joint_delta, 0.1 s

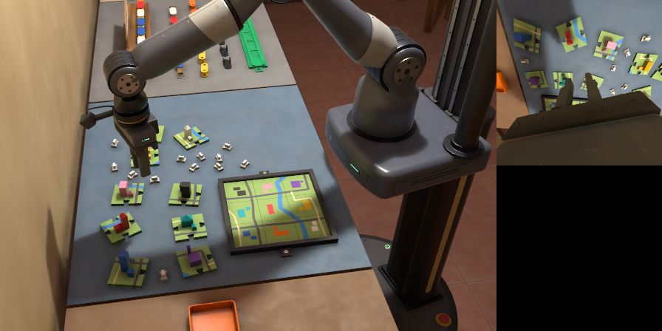R joints 1 54 57 0 69 -12, 638 -13 1003, -1 0 -100, 19 -98 0, 25. Torso joints 589. Base. Camera 753 916 1768, -27 -71 -64, -93 36 -1

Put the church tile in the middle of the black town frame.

R483594376503524501500 B500500500
